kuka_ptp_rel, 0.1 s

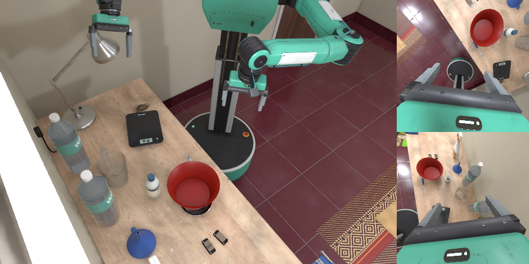R joints 79 76 -57 116 79 -77 -8, 591 -401 559, 61 11 -78, 61 -70 37, 110. L joints 92 19 -79 78 -91 102 -121, 662 58 479, 0 0 -100, 0 -100 0, 110. Torso joints 920. Camera 1359 -6 1189, -61 -7 -79, -16 99 4

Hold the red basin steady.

R: PTP_REL {A1 0.80, A2 -0.45, A3 -0.59, A4 -0.15, A5 -0.04, A6 -0.26, A7 0.29}
